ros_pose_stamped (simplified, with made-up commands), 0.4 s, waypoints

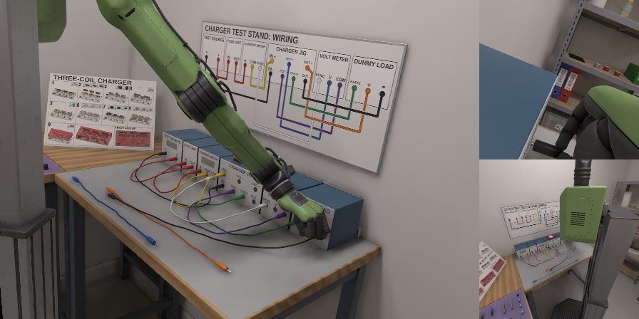R 119 -720 36, -1 -36 -93, -69 -68 27, 0, tips 12 37 106, 19 54 109, 7 45 63, -10 43 56. Base. Camera -848 -572 536, 95 7 -31, 10 -99 11
pose: {position: {x: 0.1193, y: -0.7202, z: 0.0365}, orientation: {x: 0.913, y: -0.365, z: 0.064, w: 0.171}}
gripper: {position: 0.0000}
thumb: {thumb_x: 0.0117, thumb_y: 0.0369, thumb_z: 0.1059}
index: {index_x: 0.0187, index_y: 0.0536, index_z: 0.1091}
middle: {middle_x: 0.0067, middle_y: 0.0446, middle_z: 0.0629}
ring: {ring_x: -0.0098, ring_y: 0.0427, ring_z: 0.0561}
base: {forward: 0.0000, left: 0.0000, turn_left: 0.000}

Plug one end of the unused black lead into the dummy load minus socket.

pose: {position: {x: 0.1321, y: -0.7262, z: 0.0388}, orientation: {x: 0.914, y: -0.362, z: 0.068, w: 0.172}}
thumb: {thumb_x: 0.0181, thumb_y: 0.0447, thumb_z: 0.1027}
index: {index_x: 0.0209, index_y: 0.0436, index_z: 0.1025}
middle: {middle_x: 0.0067, middle_y: 0.0446, middle_z: 0.0628}
ring: {ring_x: -0.0098, ring_y: 0.0429, ring_z: 0.0567}
